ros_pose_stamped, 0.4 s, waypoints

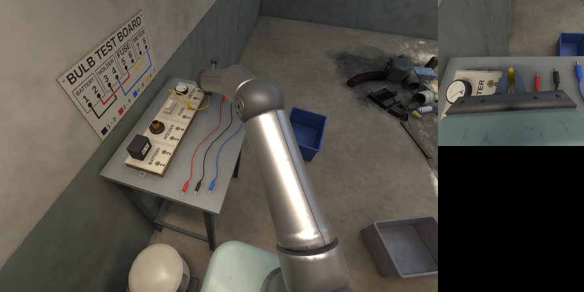R 731 445 878, 69 18 -70, 15 -98 -11, 13. Camera 2 172 1504, 55 18 -81, 31 -95 0
pose: {position: {x: 0.7306, y: 0.4445, z: 0.8776}, orientation: {x: -0.922, y: -0.048, z: -0.377, w: 0.077}}
gripper: {position: 0.0129}

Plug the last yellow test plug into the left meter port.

pose: {position: {x: 0.7194, y: 0.4449, z: 0.9005}, orientation: {x: -0.944, y: 0.078, z: -0.300, w: 0.116}}
gripper: {position: 0.0000}
